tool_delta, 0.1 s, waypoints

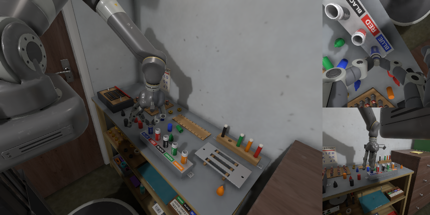R -42 470 588, -7 100 1, -100 -7 -1, 7, tips 0 -16 174, 30 95 176, 0 15 177, -30 95 176. Base. Camera 584, 1 55 83, 100 -2 0

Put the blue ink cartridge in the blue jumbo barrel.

R500501502501501500508t500495500i500500500m500505500r500500500 B500500500
